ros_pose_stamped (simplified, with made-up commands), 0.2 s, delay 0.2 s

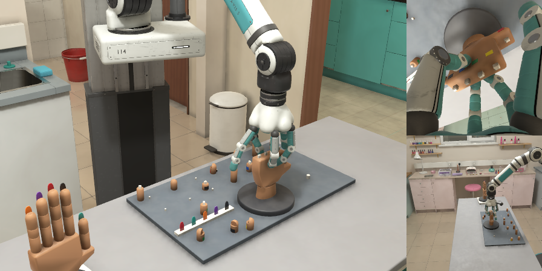R 643 214 132, 0 1 -100, 93 36 0, 21, tips 0 -20 144, 89 -29 145, 9 16 145, -9 15 144, -89 -29 145. Base. Camera 1578 -270 685, -86 29 -43, 32 95 1
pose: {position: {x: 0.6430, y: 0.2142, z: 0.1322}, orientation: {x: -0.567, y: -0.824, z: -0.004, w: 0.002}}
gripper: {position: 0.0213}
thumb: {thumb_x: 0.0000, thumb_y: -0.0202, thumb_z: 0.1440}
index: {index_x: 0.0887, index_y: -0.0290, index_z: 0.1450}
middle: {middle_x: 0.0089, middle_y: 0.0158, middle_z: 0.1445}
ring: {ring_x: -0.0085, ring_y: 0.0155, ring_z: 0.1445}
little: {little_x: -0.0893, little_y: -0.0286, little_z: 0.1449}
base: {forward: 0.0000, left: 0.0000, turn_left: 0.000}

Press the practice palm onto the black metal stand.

pose: {position: {x: 0.6439, y: 0.2138, z: 0.1331}, orientation: {x: -0.567, y: -0.824, z: -0.003, w: 0.002}}
gripper: {position: 0.0231}
thumb: {thumb_x: 0.0000, thumb_y: -0.0212, thumb_z: 0.1440}
index: {index_x: 0.0888, index_y: -0.0292, index_z: 0.1449}
middle: {middle_x: 0.0099, middle_y: 0.0160, middle_z: 0.1446}
ring: {ring_x: -0.0095, ring_y: 0.0157, ring_z: 0.1446}
little: {little_x: -0.0899, little_y: -0.0290, little_z: 0.1445}
base: {forward: 0.0002, left: -0.0001, turn_left: 0.000}
